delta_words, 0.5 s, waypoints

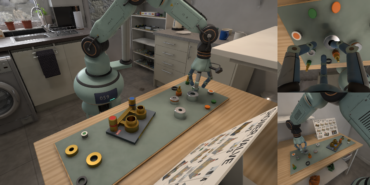R 289 389 710, -2 100 1, -100 -2 -4, 45, tips 0 -30 146, 26 15 147, -26 15 147. Base. Camera 469, -1 51 86, 100 2 0

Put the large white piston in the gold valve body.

R right 93 down 28 away 31 tipright 1 close 1i500500500m500500500 B500500500
